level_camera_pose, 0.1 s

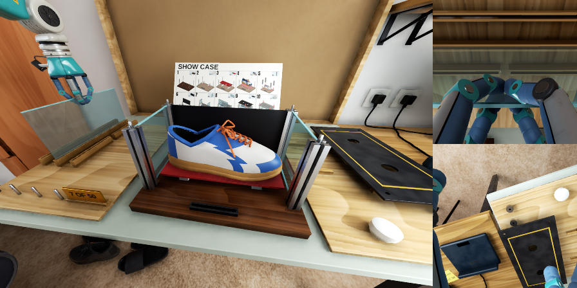R 428 -19 9, 0 100 1, -33 -1 95, 126, tips 0 -71 123, 96 0 108, 0 71 123, -96 0 109. L -450 131 490, 3 100 0, -61 2 79, 2, tips 0 7 122, 8 0 122, 0 -8 123, -9 0 122. Base. Head 28 32. Camera 292, 0 52 85, 100 0 0
R607495252500600501467499595126t500500500i500500500m500500500r500500500 L387533372503600500439502579002t500500500i500500500m500500500r500500500 B500500500 E500500

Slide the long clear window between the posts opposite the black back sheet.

Rr501500501 L388523372503600500439502579000t500480486i472500477m500529477r527500478 E499500
